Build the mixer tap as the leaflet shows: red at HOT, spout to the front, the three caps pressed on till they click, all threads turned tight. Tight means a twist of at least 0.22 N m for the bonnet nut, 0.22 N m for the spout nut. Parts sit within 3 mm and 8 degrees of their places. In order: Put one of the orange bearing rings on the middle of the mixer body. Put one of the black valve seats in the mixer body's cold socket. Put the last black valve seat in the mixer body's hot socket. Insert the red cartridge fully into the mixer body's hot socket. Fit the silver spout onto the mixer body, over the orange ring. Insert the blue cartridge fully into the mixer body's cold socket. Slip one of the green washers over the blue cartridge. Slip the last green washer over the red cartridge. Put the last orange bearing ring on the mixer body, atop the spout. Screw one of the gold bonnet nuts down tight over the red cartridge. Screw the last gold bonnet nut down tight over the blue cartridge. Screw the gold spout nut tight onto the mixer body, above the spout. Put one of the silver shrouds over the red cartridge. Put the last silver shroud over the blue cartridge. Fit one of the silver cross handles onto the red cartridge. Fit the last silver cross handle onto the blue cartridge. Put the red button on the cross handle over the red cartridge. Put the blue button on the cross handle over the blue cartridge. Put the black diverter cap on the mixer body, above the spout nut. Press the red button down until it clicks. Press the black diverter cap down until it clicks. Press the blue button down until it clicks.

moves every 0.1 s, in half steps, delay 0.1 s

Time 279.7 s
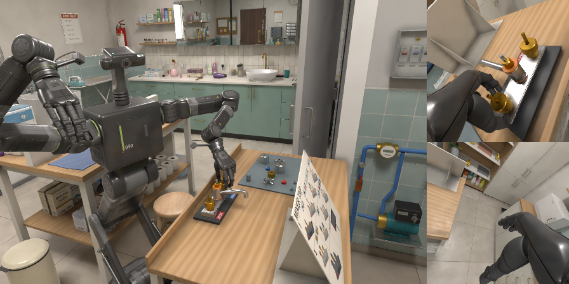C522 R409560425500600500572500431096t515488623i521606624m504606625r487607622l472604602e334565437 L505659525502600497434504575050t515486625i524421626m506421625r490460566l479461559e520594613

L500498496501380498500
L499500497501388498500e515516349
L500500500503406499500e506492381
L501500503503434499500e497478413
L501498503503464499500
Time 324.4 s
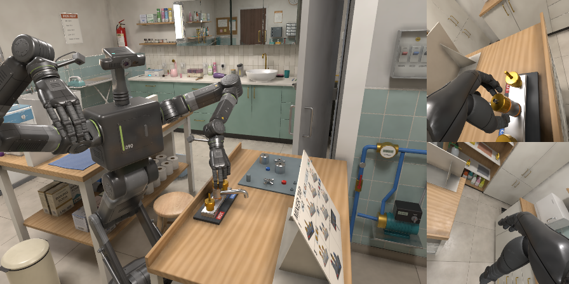C522 R409560425500600500572500431096t515488623i521606624m504606625r487607622l472604602e334565437 L498649507501600496474504597046t515484624i524423626m506423626r490460566l479461560e521573601

L500498500498394499500
L499498497498382499500
L499500497500380500500
L498500499503378499500e481488348
L500500500503378499500e468484358
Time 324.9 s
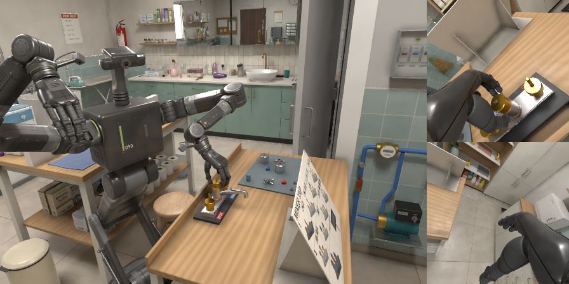C522 R409560424500600500572500431096t515488623i521606624m504606625r487607622l472604602e334565437 L498648507504600498404504529046t516484624i524423626m506423626r490460566l479461560e522576575

L499498502503376499500e459478371
L499500502503386499500e457474397
L499498502503402499500e458468421
L501498503501428498500e465470445
L501498503500460500500
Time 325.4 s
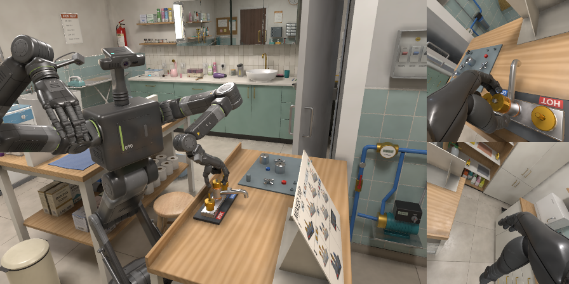C522 R408560424500600500572500431096t515488623i521606624m504606625r487607622l472604602e334565437 L498648507505600502412505453046t516484624i524423626m506423626r490460566l479461560e513570553

hold
hold
L501498503
Lt499498501i500503500m500503500
Lt499492501i500508500m500509500
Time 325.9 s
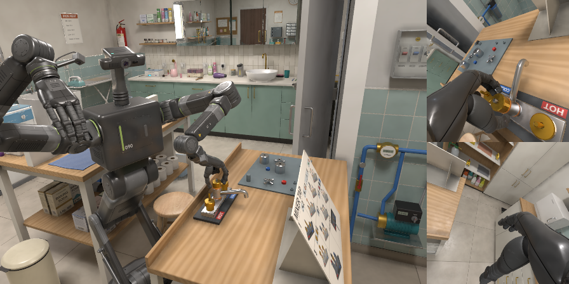C522 R409560424500600500572500431096t515488623i521606624m504606625r487607622l472604602e334565437 L498648507504600503413505451043t515483625i524425626m506425626r490460566l479461560e512569552

L501498503t500491500i500508500
Lt501487498i499507499m500507498r500500499l500500499
Lt503472490i498514496m499514494r500500497l500500498
Lt504463485i498519494m499519492l501500497
Lt504463484i498519494m499519492r500500497
